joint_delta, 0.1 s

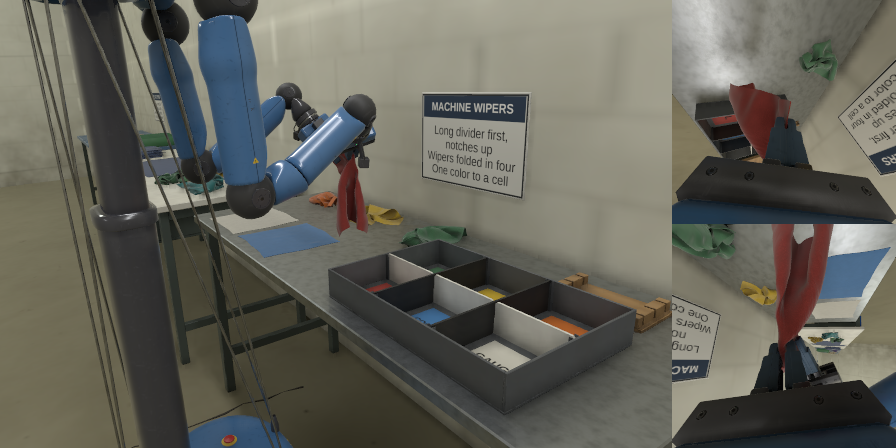R joints -4 -4 127 46 -86 -63, 462 -26 317, 38 75 -54, -92 29 -25, 10. L joints -9 0 129 24 -97 -75, 472 60 293, 39 -48 -78, 90 3 43, 3. Torso joints 816. Base. Camera -264 -1117 512, 50 82 -29, 85 -53 -5

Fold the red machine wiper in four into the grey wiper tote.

R521499471569519494496 L455507535402479526498 B500500500
